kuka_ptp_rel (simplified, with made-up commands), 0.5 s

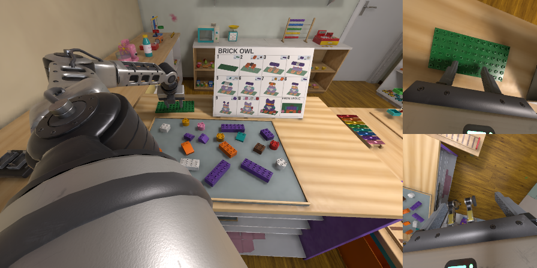R joints 132 32 -117 73 -57 98 -146, 495 -220 340, 0 0 -100, 0 -100 0, 110. L joints 103 102 -120 81 70 -55 51, 297 709 34, 20 37 -91, 89 -46 0, 54. Torso joints 337. Base. Head 60 43. Camera 81 72 456, 36 63 -68, 87 -50 0

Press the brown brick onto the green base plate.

L: PTP_REL {A1 -1.20, A2 0.84, A3 -1.14, A4 1.55, A5 -0.59, A6 2.43, A7 0.24}
